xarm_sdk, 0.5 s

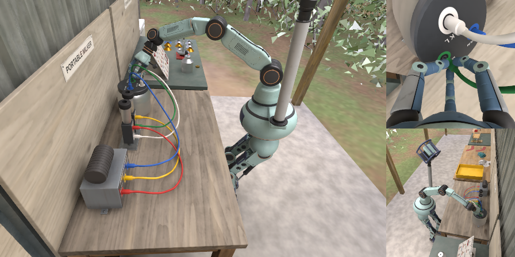R 741 89 1024, 40 47 -79, 58 54 61, 12, tips 0 -12 144, 14 5 145, -14 6 145. Base. Camera 215 1187 1607, 10 -77 -63, -98 -20 8
arm.set_servo_cartesian([740.8, 88.9, 1023.6, 142.1, -3.3, 135.4])
arm.set_gripper_position(71)
arm.move_thumb(0.0, -11.9, 144.3)
arm.move_index(13.9, 5.2, 144.9)
arm.move_middle(-13.8, 6.3, 144.6)
base.move(0.0, 0.0, 0.0)

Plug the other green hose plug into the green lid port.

arm.set_servo_cartesian([742.1, 86.1, 1022.1, 142.1, -3.5, 135.4])
arm.set_gripper_position(0)
arm.move_thumb(0.0, -10.0, 143.6)
arm.move_index(-9.1, 3.4, 132.9)
arm.move_middle(8.2, -1.7, 131.6)
